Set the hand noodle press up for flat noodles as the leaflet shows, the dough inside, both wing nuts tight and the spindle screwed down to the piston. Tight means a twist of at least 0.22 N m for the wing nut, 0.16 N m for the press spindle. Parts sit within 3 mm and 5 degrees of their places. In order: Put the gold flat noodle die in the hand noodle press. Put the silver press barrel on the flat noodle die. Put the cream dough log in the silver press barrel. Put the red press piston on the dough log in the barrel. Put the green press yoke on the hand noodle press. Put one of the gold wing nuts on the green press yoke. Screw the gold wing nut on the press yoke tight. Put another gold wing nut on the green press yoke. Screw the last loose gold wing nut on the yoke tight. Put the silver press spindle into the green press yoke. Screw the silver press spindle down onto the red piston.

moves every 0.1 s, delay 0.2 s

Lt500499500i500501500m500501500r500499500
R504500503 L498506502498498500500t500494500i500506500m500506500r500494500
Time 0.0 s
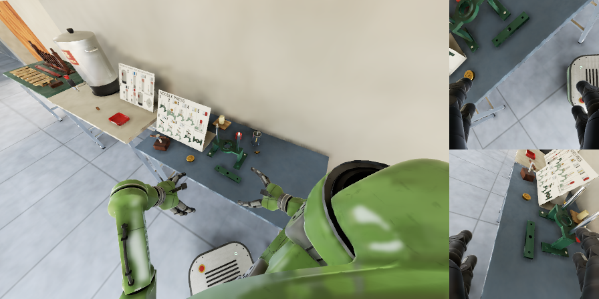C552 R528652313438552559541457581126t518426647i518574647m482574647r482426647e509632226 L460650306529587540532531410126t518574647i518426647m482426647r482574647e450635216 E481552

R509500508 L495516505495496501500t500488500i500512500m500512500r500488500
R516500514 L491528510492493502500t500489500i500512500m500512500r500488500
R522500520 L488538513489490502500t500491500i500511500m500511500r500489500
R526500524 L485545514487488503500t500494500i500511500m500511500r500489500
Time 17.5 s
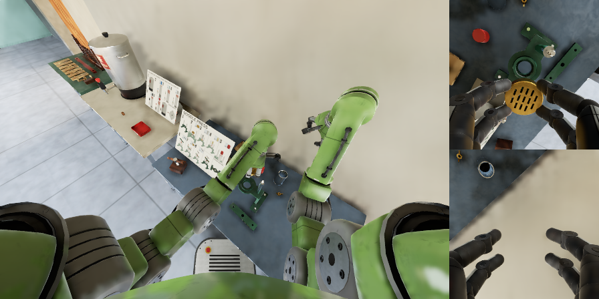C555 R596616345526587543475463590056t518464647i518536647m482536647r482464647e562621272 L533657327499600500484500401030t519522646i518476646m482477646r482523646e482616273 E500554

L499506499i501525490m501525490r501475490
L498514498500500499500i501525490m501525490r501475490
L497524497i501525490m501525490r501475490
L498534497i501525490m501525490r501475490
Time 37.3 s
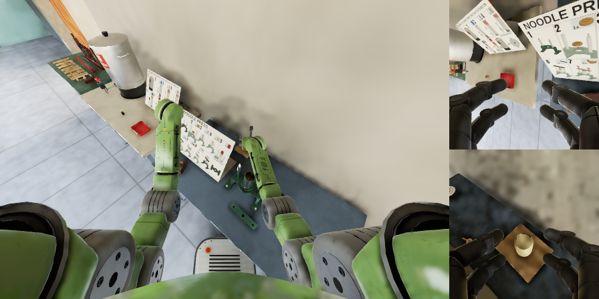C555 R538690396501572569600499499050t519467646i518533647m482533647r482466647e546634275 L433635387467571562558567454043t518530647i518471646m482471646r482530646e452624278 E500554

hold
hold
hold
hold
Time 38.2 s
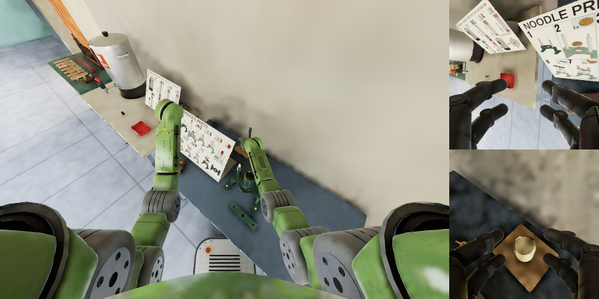C555 R538696399501572569600500499050t519467646i518533647m482533647r482466647e545633280 L433635387467571562558567454043t518530647i518471646m482471646r482530646e452624278 E500554

R500513509500501501500t500502500i500497500m500497500r500503500
R500510506t500508500i500492500m500491500r500509500
R500506503500500500500t500501500i500498500m500498500r500502500
Rt500505499i500492498m500492498r500508498
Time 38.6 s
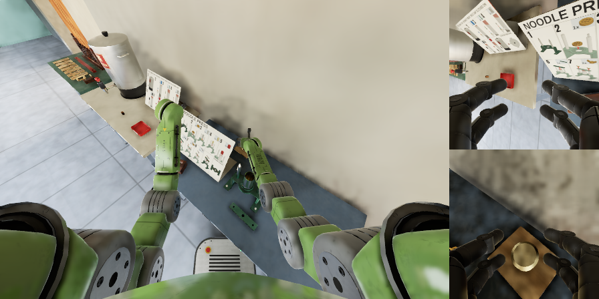C555 R538702404501572569600500498049t519467646i518533647m482533647r482467647e545631287 L433635387467571562558567454043t518530647i518471646m482471646r482530646e452624278 E500554

Rt500503500i500496500m500496500r500504500
Ri500496500m500495500r500505500
Rt500504501i500497501m500501501r500499501
Rt499500500i500499500m500498499r500502499
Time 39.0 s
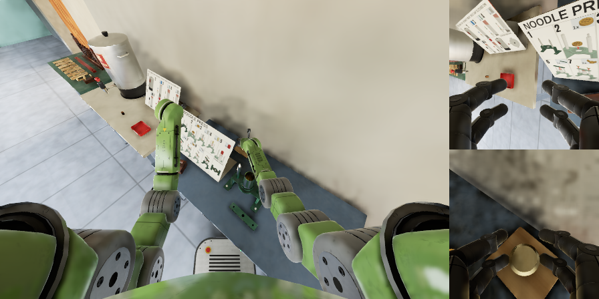C555 R538704405501572569600500498036t519473646i518525646m482527646r482473646e545630290 L433635387467571562558567454043t518530647i518471646m482471646r482530646e452624278 E500554

Rt500503499i500495499m500493498r500507498
Rt500506498i500490497m500487496r500513496
Rt500508498i500489496m500485496r500515496
Rt500505498r500514496
Rt500502499i500496499
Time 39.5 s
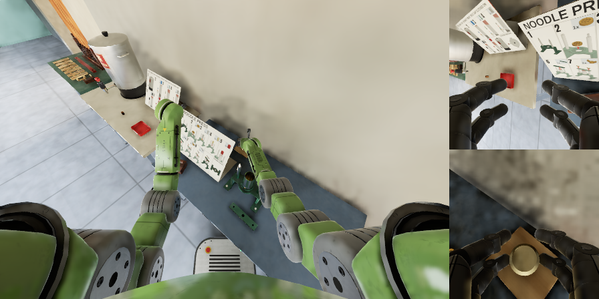C555 R538704405501572569600500498026t518478646i518520645m482526646r482474646e545630290 L433635387467571562558567454043t518530647i518471646m482471646r482530646e452624278 E500554

Ri500499500
hold
hold
hold
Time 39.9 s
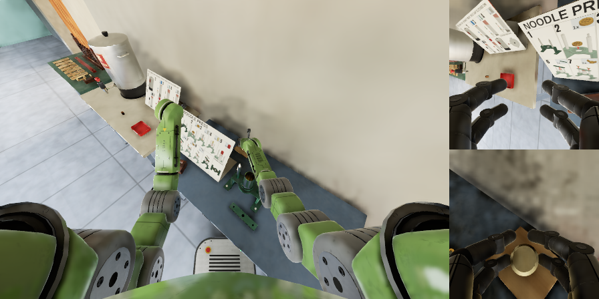C555 R538704405501572569600500498013t518483644i518512643m482524646r482476646e545630290 L433635387467571562558567454043t518530647i518471646m482471646r482530646e452624278 E500554

hold
R500491498t500495503i500510504m500498501r500502501
R500482497500499500500
R498471495500497499500
R495463491499494499500m500496499r500503500
R492456487497491499500r500504500e502502486
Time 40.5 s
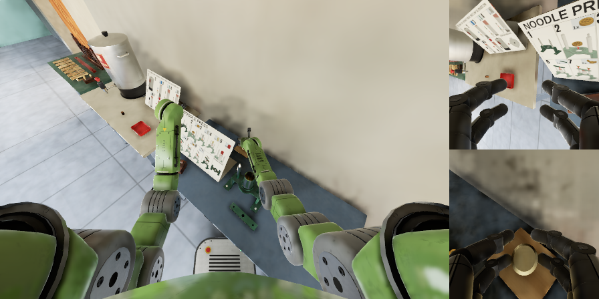C555 R538701404501572569600500499023t518480646i518519646m482525647r482476647e545630288 L433635387467571562559567454043t518530647i518471646m482471646r482530646e452624278 E500554

R490452484496489499500m500495499r500505499e502499488
R489449483496488499500m500495499e502496491 Le500502503
R488449483496487499500m500495498r500506498e502493494
R488450482496486499500m500494498r500506498
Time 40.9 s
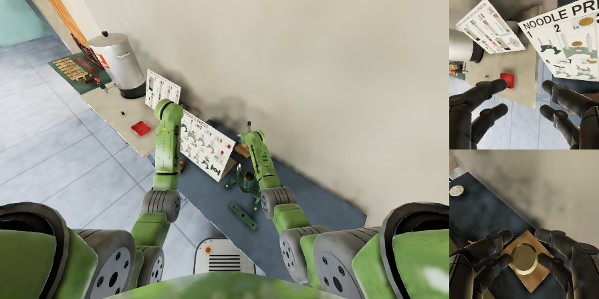C555 R535685400494574567600499510027t518478647i518522647m482524647r482475648e546632281 L433635387467571562559567454043t518530647i518471646m482471646r482530646e452624278 E500554

R488448482496486499500m500493498r500507498 L500499499
R488449481496486499500m500493498
R487448482497486499500m500492498r500507498
R487449482497486500500r500508498
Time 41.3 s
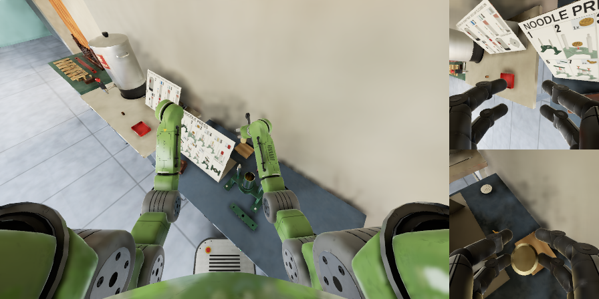C555 R530665393484577561596498528027t518478647i518522647m482524647r482476647e546629278 L433636387467571562559567454043t518530647i518471646m482471646r482530646e452625279 E500554

R487450481497486500500
R486454479497485500500m500491498
R483461475497485500500m500491497r500509497
R478474469498484501500
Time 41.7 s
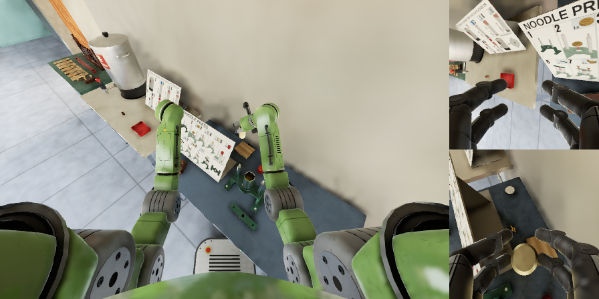C555 R524644385474580555589498546027t518478647i518522647m482524647r482476647e546623279 L433636387467571562559567454043t518530647i518471646m482471646r482530646e452625279 E500554

R474486464498482501500m500490497
R471495459498481501500r500510497
R469499457499481502500e497505483
R468502456499481503500m500489497e497508481
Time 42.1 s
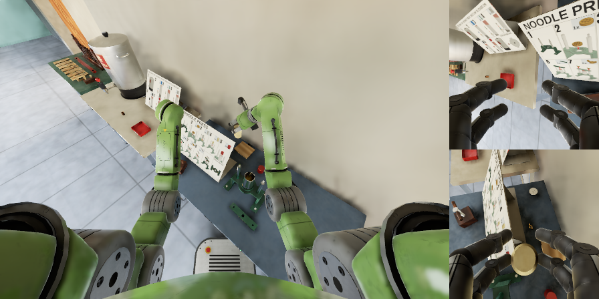C555 R515633373462581546576499565027t518478647i518522647m482524647r482476647e546619277 L433636387467571562559567454043t518530647i518471646m482471646r482530646e452625279 E500554

R468502456500481503500r500510497e497507481
R468503456500482503500e497506480
R468505456500482503500m500489497e498507480
R468509456500482504500r500511497e499510482 Le500499501
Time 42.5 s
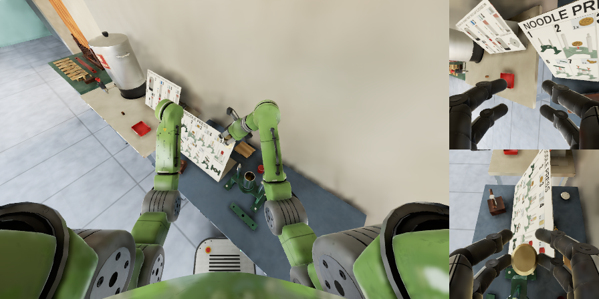C555 R502633356450579534557501582027t518478647i518522647m482524647r482477647e545622269 L433635387467571562559567454043t518530647i518471646m482471646r482530646e452625279 E500554

R468511457501482504500m500488497
R469512458501482505500
R470512460502483505500
R475510467501487504500
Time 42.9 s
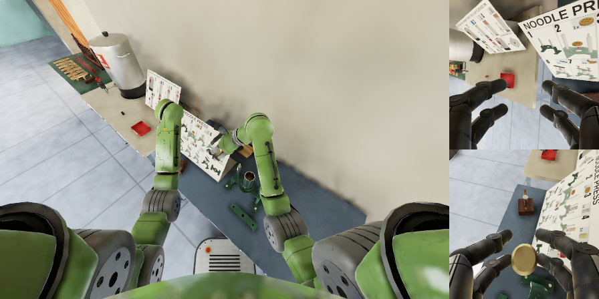C555 R488635339439576522535501593027t518478647i518522647m482523647r482477647e544625260 L433635387467571562559567454043t518530647i518471646m482471646r482530646e452624279 E500554

R482507475501490503500m500488496r500512497
R490504486
hold
Rm500488496
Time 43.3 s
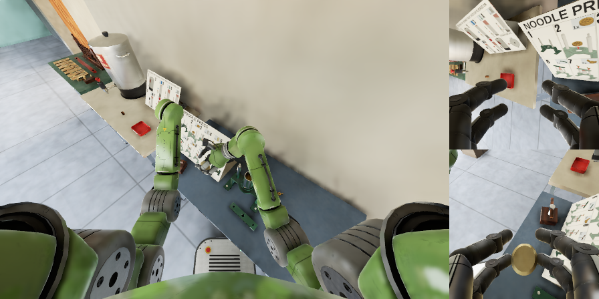C555 R478639325432573512517500599027t518478647i518522647m482523647r482477647e544628253 L433635387467571562559567454043t518530647i518471646m482471646r482530646e452624279 E500554

R501499499
Rm500487496r500513497
hold
B500501494
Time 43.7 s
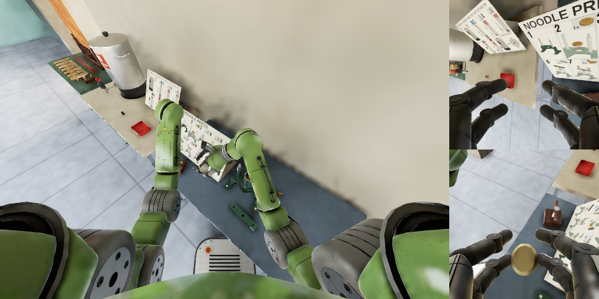C555 R477640324432572511515500599027t518478647i518522647m482523647r482477647e544629253 L433635387467571562559567454043t518530647i518471646m482471646r482530646e452624279 E500554

Rr500513496 B501504482
B503507468
B504510456
Rr500513496 B505512445
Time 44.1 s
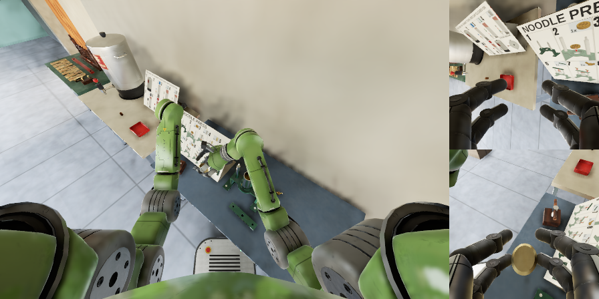C555 R477640324432572511515500599027t518478647i518522647m482523647r482477647e544629253 L433635387467571562558567454043t518530647i518471646m482471646r482530646e452624279 E500554

B506514436
B506515428
B507516423
Rr500514495 B507517420
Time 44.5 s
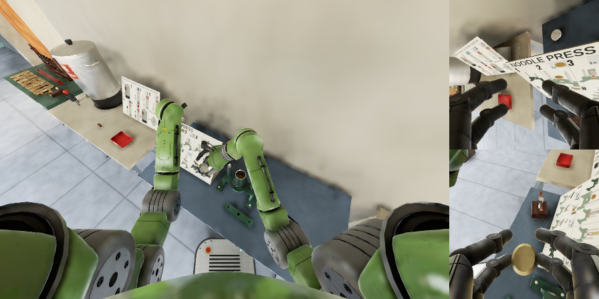C555 R477640324432572511515500599027t518478647i518522647m482523647r482477647e544629253 L433635387467571562559567454043t518530647i518471646m482471646r482530646e452624279 E500554

B507517419
Rm500486496 B507517421
B507516425
B506515432
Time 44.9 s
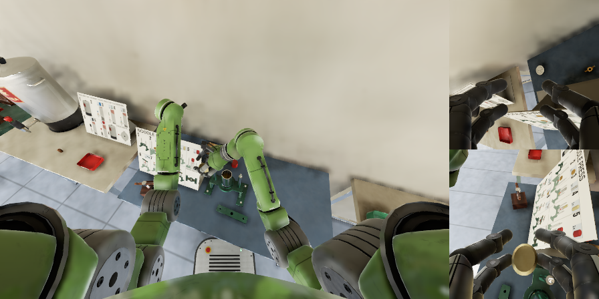C555 R477640324431572511515500599027t518478647i518522647m482523647r482478647e544629253 L433635387467571562559567454043t518530647i518471646m482471646r482530646e452624279 E500554

B505512441
B504510451
B503508463
Rr500513496 B502506475
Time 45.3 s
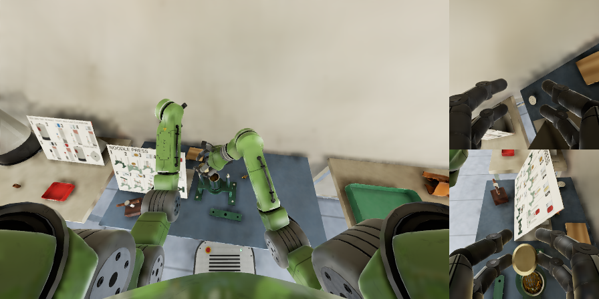C555 R477640324432572511515500599027t518478647i518522647m482523647r482478646e545629253 L433635387467571562559567454043t518530647i518471646m482471646r482530646e452624279 E500554

Rm500485495 B501503489
hold
hold
hold
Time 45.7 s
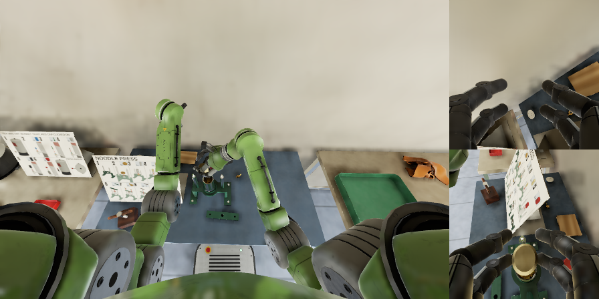C555 R477640324431572511515500599027t518478647i518522647m482523647r482478646e544629253 L433635387467571562559567454043t518530647i518471646m482471646r482530646e452624279 E500554

hold
hold
R502507499
R503516499500501500500m500484495
